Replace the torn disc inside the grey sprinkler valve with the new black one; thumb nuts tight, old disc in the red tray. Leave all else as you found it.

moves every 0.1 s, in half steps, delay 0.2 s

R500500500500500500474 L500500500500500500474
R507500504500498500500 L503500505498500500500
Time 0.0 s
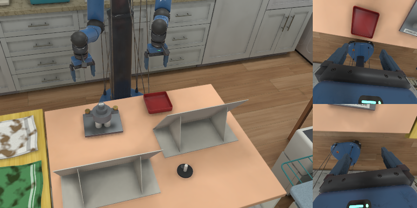C544 R424751559500600499414500449094e431718635 L518734569500600497405499469094e524702646

R518498508498494500500 L512502514496500501500
R539498517496486501500 L526504529492498502500
R562496526494478499500 L540508546487496505500
R578496534492472500500 L552512560484494504500
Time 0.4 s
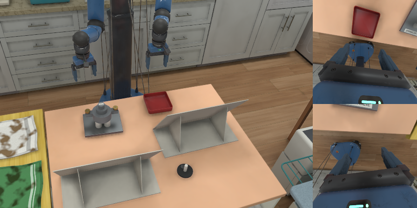C544 R428751561500600498417499445080e432719638 L520735572499600493405497468072e526705651

R588496538492468500500 L560512570484492502500
R589496538491466498500 L565514573486486501500
R587496535493466498500 L565516573490482500500
R584498533493466498500 L563516571491480498500
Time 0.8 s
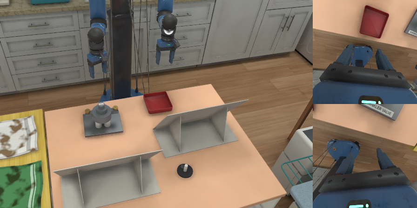C544 R447751569501600492432495427068e433720648 L533738587497598481408490462068e531715670

R584498533493466496500 L563516571491478498500
R585496535493466496500 L565516573493474498500
R585496535493466496500 L566514575493472498500
R587498534493466496500 L567514574493470496500
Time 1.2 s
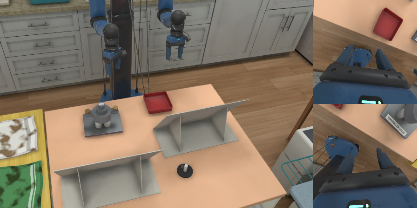C544 R466750576505599487454491412068e432720653 L548741603502597475416488448068e532719689

R589498536493466496500 L567516574493470496500
R589496536494466493500 L565516571493470496500
R589496536494466493500 L562514569493468496500
R593496537494466493500 L559512564495468495500
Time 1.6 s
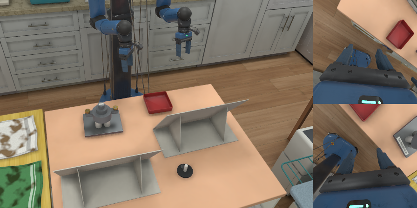C544 R486749585512598484478487403068e432720653 L563745620510595470429486431068e527720705

R598496538494466493500 L551512558495472495500
R598496540494466493500 L540510544497478497500
R601496541494468491500 L525506527500486498500
R601496541494470491500 L513502513500492498500
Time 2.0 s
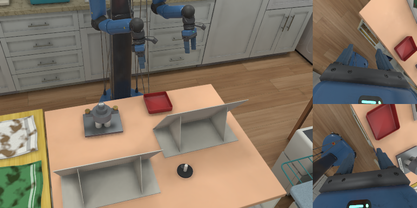C544 R509748595522596483506481402068e436720650 L575747633520593469446484417068e520718713

R598496540496472491500
R594496539496474493500
R587496535496478493500
R566496527496484493500
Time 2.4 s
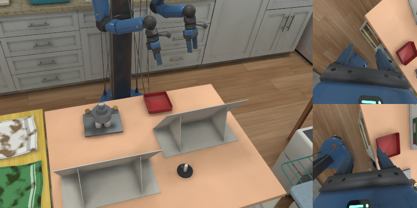C544 R528748603530594484523477405068e444719646 L576747634521593470448484416068e520718714

R544498518499490494500
R523498509492470502500
R507498502478436510500
R500500500468416512500
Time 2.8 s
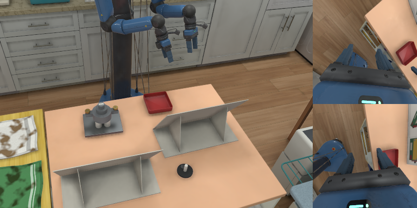C544 R539747607534593486538473411068e449718645 L576747634521593470448485416068e520718714

R500500500468410512500
R500500500468410514500
R500500500466410514500
R500500500474434511500
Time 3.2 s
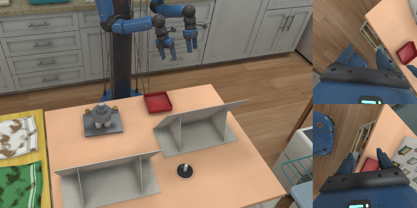C544 R539747607534593486585463462068e449718645 L575747634521593470448485416068e520718714

R498498500489472505500
hold
R500500500
R500500500500500500500
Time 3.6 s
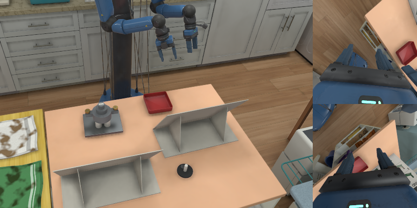C544 R539747607534593486593465494068e449718645 L576747634521593470448485416068e520718714

B501498499
B505492495
B510484491
B515475486
B519468482
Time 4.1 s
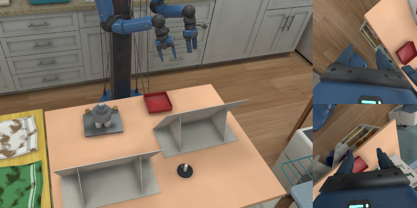C544 R537747605534593485593465493068e446718642 L574747631521593469447484417068e518718710

B523461478
B526455475
B528451473
B530447471
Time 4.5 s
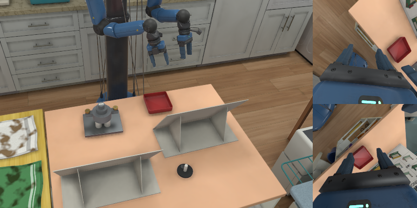C544 R519747583533593483593465486068e432718628 L557747606519593468441484420068e508718690

B531444469
B532442467
B533442467
B533443468
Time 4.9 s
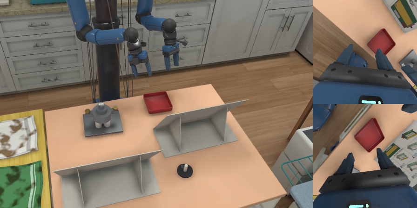C544 R495747559531593480591465479068e409718609 L536748579516593467435484426068e491718664

B532444468
B530446470
B528450472
B526456475
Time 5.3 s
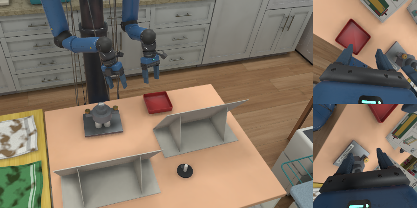C544 R460748530529593477588465469068e384718592 L503748546512593465427485433068e471718638

B523462478
B519468482
B514475486
B510483490
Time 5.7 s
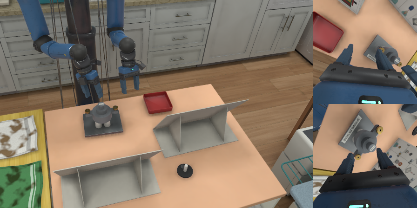C544 R439747516528593475586464463068e366718581 L482747528510593465423485438068e455718621

B506491494
hold
hold
B500500500 E501500
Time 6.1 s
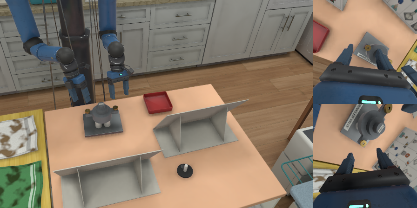C544 R430747510527593474585464461068e360718578 L474747522509593464421485440068e451718617

E515500
E541500
E574500
E605500
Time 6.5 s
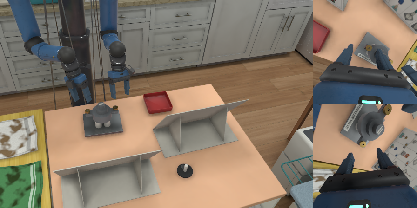C544 R432747511527593474585465461068e361718578 L475747523509593464421484440068e451718617

E626500
E634500
E628500
E609500
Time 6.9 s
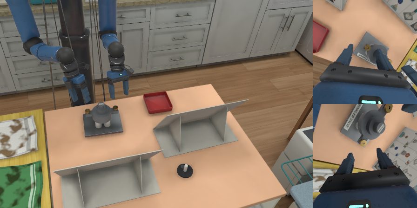C544 R431747510527593474585465461068e360718578 L474747522509593464421485440068e451718617

E578500
hold
hold
hold
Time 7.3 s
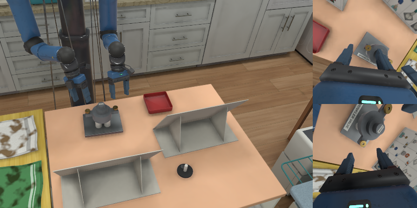C544 R431747511527593474585465461068e361718578 L475747522509593464421485440068e451718617

hold
hold
hold
hold
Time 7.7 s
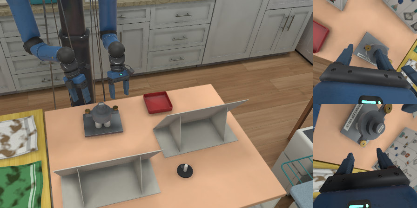C544 R431747511527593474585465461068e360718578 L475747522509593464421485440068e451718617

R500504500503500503470 L496504499504502500470
R503510499506500507500 L495510496508502501500
R509518499511500511500 L494518493516504504500
R512526498516502515500 L491526490522506504500
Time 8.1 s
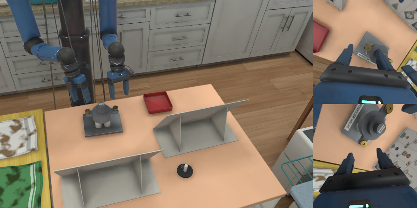C544 R431749511524594476586468460068e362718577 L474748522508594467421486440068e451719615

R515532495520502521500 L488534487528508505500
R514534497522502521500 L484536485530510505500
R513532499520500521500 L485530488528510507500
R509528499517500517500 L488526491524508505500
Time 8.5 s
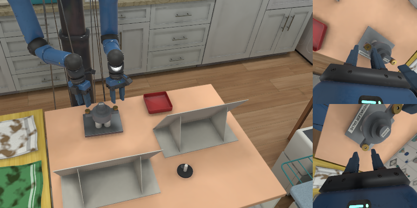C544 R434755510510599490589486456038e371714569 L471756519503599486418495443038e454720603

R506524500513502511500 L491526494516504502500
R504524501506500507500 L494524498510502502500
R502524501501500503500 L497522501
R499520502 L499520502
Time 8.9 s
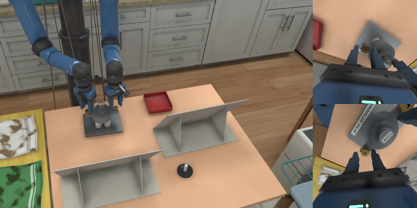C544 R436762510500600499589499455038e377711564 L469762518500600500416500446038e456720595

R500510500 L499512502
hold
R498500499 L500500500
R498500499500500500462 L500500500500500500462
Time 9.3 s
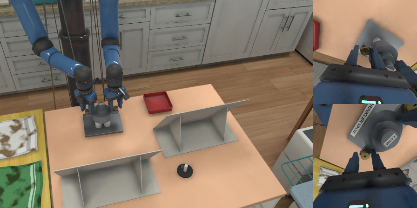C544 R436765510500600499589500454038e377711564 L469764518500600500416500446038e456720595

hold
hold
hold
hold
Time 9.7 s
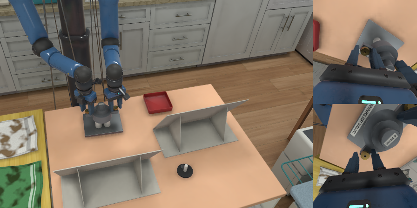C544 R436765510500600499589500454028e377711564 L469765518500600500416500446023e456720595

hold
R499500502502492501500 L500498500500494500500
R499500502502454501500 L500498500500454500500
R499498502500412500500 L500498500500412500500
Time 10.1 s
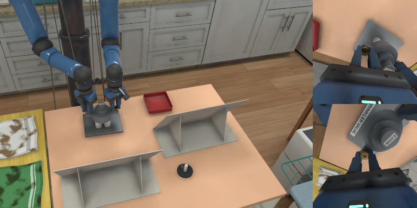C544 R436765510500600500592500461023e377711564 L469765518500600500419500441022e456720595

R499498502500394500500 L500498500500394500500
R499498502500392500500 L500498500498392499500
R499498502500392500500 L502498501500392500500
R499498502500390500500 L502498501500390500500
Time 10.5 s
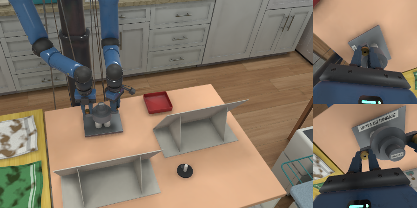C544 R436765510500600500596500529023e377711564 L469765518500600500476500403022e456720596

R499498502500390500500 L502498501500390500500
R499498502500392500500 L502498501500392500500
R499498502500392500500 L502498501501392498500
R499498502500392500500 L502498501501390498500
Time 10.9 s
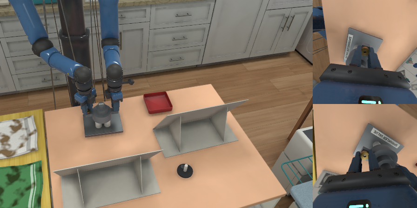C544 R436765510500600500542500591023e377711564 L469765518500600500556500417022e456720595

R499498502500392500500 L502498501500390500500
R499498502500390500500 L500498500500392500500
R499498502500390500500 L499498502500392500500
R499498502500392500500 L499498502500392500500
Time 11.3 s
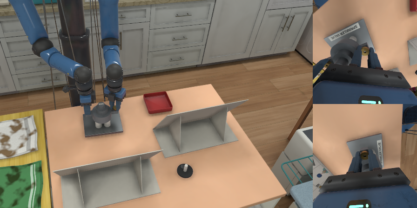C544 R436765510500600501461500592023e377710563 L469765518500600500599500486022e456720595

R499498502500392500500 L499498502500392500500
R499498502500396500512 L499498502500394500513
R499498502500416500500 L499498502500414500500
R499498502500440500500 L499498502500440500500
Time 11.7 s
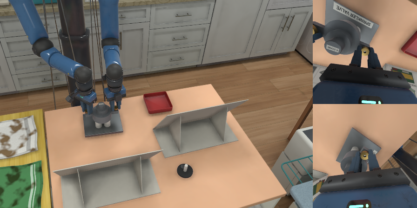C544 R436764510500600500406500534023e377710563 L469765518500600500577500563022e456720595

R499498502500468500500 L499500502500468500500
R500500500500490500500 L500500500
R500500500
hold
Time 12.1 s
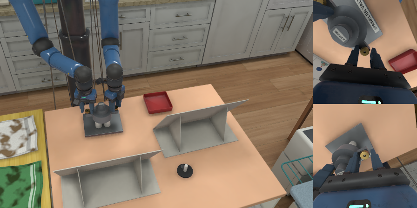C544 R436764510499600500400499506035e377710564 L469764518500600500556500583035e456720595

hold
hold
hold
R500500500498546499500 L499500502500546500500
R500500500498592499500 L499500502500594500500
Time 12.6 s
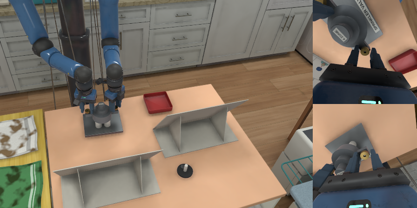C544 R436764510499600500400499506035e377710564 L469764518500600500556500583035e456720595

R500500500500608500500 L500500500500608500500
R500500500500608500500 L500500500500608500500
R500500500500608500500 L500500500500608500500
R500500500500608500500 L500500500500608500500
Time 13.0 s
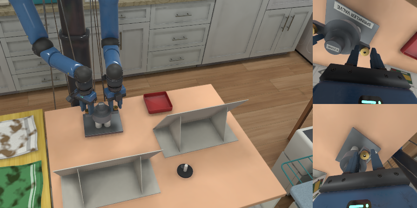C544 R436765510500600500432500574035e377711564 L469765518500600500598500520035e456720595

R500500500500610500500 L500500500500610500500
R500500500501610498500 L500500500500610500500
R500500500501608498500 L500500500500608500500
R500500500500608500500 L500500500500608500500
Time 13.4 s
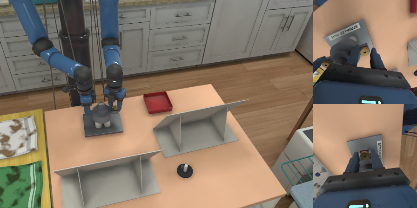C544 R436765510500600500499500600035e377711564 L469765518500600500586500449035e456720595

R500500500500610500500 L500500500500608500500
R499500502500608500500 L500500500500608500500
R499500502500608500500 L500500500498610499500
R500500500500610500500 L499500502498610499500
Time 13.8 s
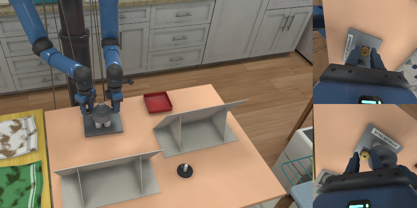C544 R436765510500600500574500567035e377711564 L469765518500600500521500402035e456720595

R500500500500608500500 L499500502500608500500
R500500500500604500465 L500500500500604500465
R500500500500584500500 L500500500500584500500
R500500500501552498500 L500498500500552500500
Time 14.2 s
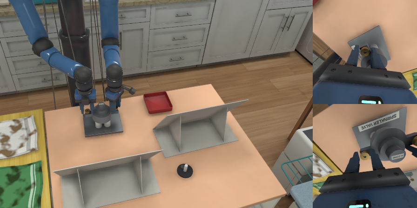C544 R436765510500600500600500491035e377711564 L469765518500600500441500419035e456720596

R500500500501486498500 L500498500500486500500
R500500500500422500500 L500498500500422500500
R499498502500396500500 L500498500500396500500
R499498502500392500500 L500498500500392500500
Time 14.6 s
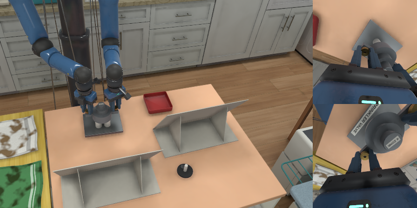C544 R436765510500600500599500488023e377711564 L469765518500600500439500421023e456720596

R499498502500390500500 L500498500500390500500
R499498502500390500500 L500498500500390500500
R499498502500392500500 L500498500500392500500
R499498502500392500500 L500498500500392500500
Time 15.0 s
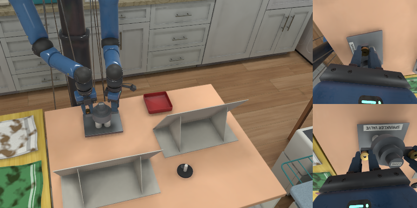C544 R436765510500600500582500558023e377711564 L469765518500600500508500400023e456720596

R499498502500392500500 L500498500500390500500
R499498502500392500500 L500498500500392500500
R499498502500390500500 L500498500500392500500
R499498502500390500500 L499498502500392500500
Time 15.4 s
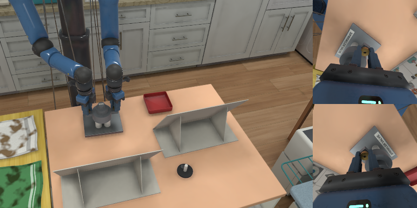C544 R436765510500600501513500599023e377710563 L469765518500600500579500439023e456720595

R499498502500392500500 L499498502500390500500
R499498502500392500500 L499498502500390500500
R499498502500390500500 L499498502500392500500
R499498502500394500512 L499498502500396500512
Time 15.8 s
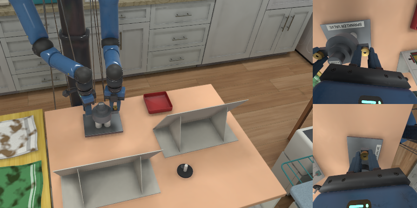C544 R436765510500600500427499569023e377710564 L469765518500600500596500528023e456720595

R499498502500416500500 L499498502500414500500
R499498502500440500500 L499498502500440500500
R499498502500468500500 L499498502500468500500
hold
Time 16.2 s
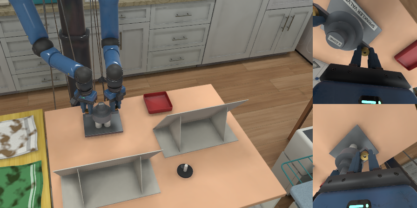C544 R436765510500600500401500515026e377710564 L469765518500600500563500577031e456720595

R500500500 L500500500
hold
hold
hold
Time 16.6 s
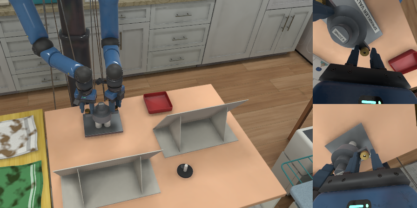C544 R436765510499600500400499506035e377710564 L469765518500600500556500583035e456720595

hold
R500500500500546500500 L500500500500546500500
R500500500500592500500 L500500500500594500500
R500498500500608500500 L500500500500608500500
R500498500500608500500 L500498500500608500500
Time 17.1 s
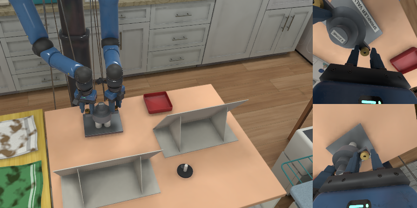C544 R436765510499600500405499530035e377710564 L469765518500600500575500566035e456720595

R500500500500608500500 L500498500500608500500
R500500500500608500500 L500500500500608500500
R500500500500610500500 L499500502500608500500
R500500500500610500500 L499500502500610500500
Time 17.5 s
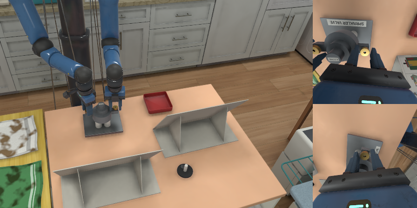C544 R436765510500600500458500591035e377710563 L469765518500600500599500489035e456720595

R500498500500608500500 L500500500500610500500
R500498500500608500500 L500500500500608500500
R499500502500608500500 L500498500500608500500
R499500502500610500500 L500498500500608500500
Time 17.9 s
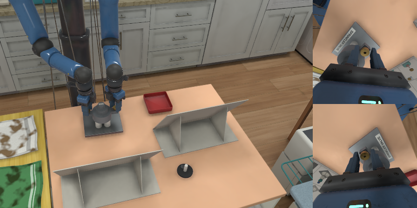C544 R436765510500600500540500592035e377710563 L469765518500600500558500419035e456720595

R500500500500610500500 L500498500500608500500
R500500500500608500500 L500500500500610500500
R500500500500608500500 L500500500500610500500
R500498500500604500465 L500500500500604500465
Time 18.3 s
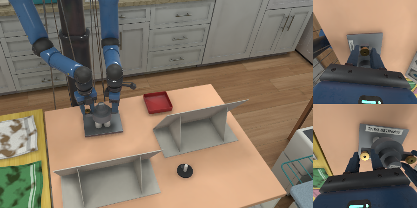C544 R436765510500600500595500532035e377710564 L469765518500600500479500402035e456720595

R500498500500584500500 L500500500498584499500
R500500500500552500500 L500500500498552499500
R500500500500486500500 L499498502500486500500
R500500500500424500500 L499498502500422500500
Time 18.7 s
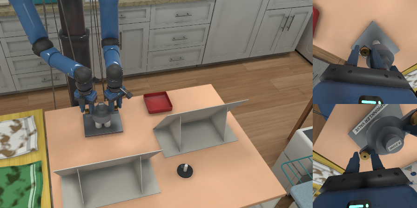C544 R436765510500600500593500464035e377710564 L469765518500600500421500439035e456720596

R500498500498396499500 L499498502500396500500
R500498500500390500500 L499498502500392500500
R500498500500390500500 L499498502500390500500
R500498500500390500500 L500498500500390500500
